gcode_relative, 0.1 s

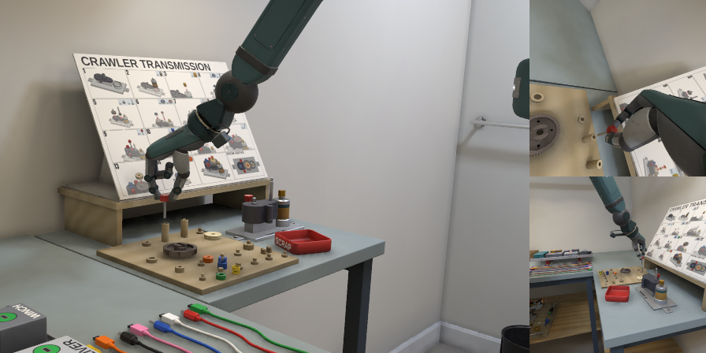R 738 64 101, 14 -17 -98, 94 33 8, 4, tips 15 33 125, 15 60 126, 7 44 64. Base. Camera 125 1036 336, 39 -91 -17, -92 -40 5

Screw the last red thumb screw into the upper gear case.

G91 G1 X-2.2 Y-2.7 Z3.4 A0.0 B0.0 C0.0 S0.0
